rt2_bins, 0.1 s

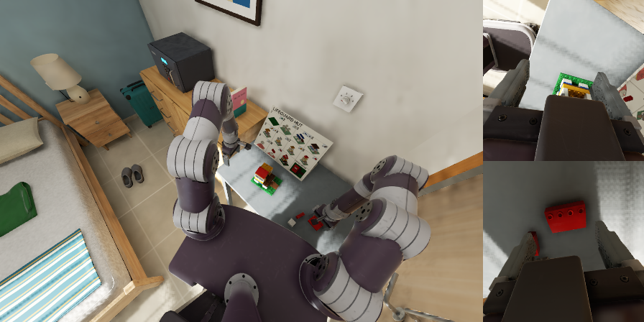R 344 -249 63, -1 1 -100, -50 -87 -1, 88. L 422 287 205, 1 0 -100, 100 -9 1, 94. Base. Camera 5 29 936, 48 23 -85, 43 -90 0

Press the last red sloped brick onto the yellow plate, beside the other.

0 128 127 127 127 129 127 17 128 128 128 128 128 128 0 128 128 128
